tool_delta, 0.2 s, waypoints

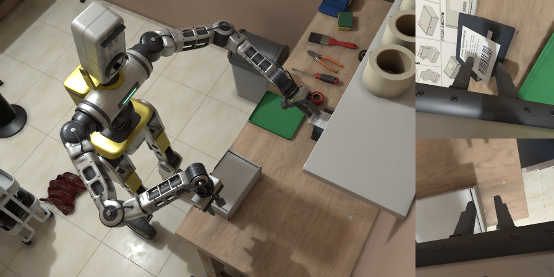R -96 1403 546, 20 97 -14, -58 0 -82, 32. L 295 1471 959, 67 62 -41, -53 78 32, 38. Base. Camera 1560, -7 86 50, 100 9 0

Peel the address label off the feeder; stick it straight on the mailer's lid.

R500500500 L500491500501500500480 B500500500
